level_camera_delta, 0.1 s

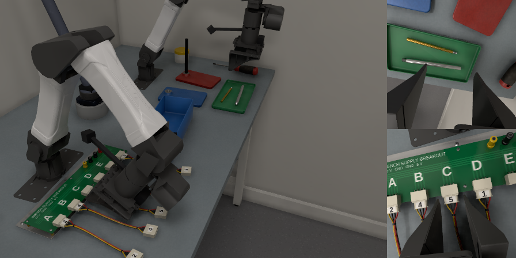R -213 553 565, -54 82 21, 36 0 93, 38. L 150 466 1127, -4 100 5, 29 -4 96, 75. Camera 579, 1 55 83, 100 -2 0

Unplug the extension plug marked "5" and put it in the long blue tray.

R500500500500500500474
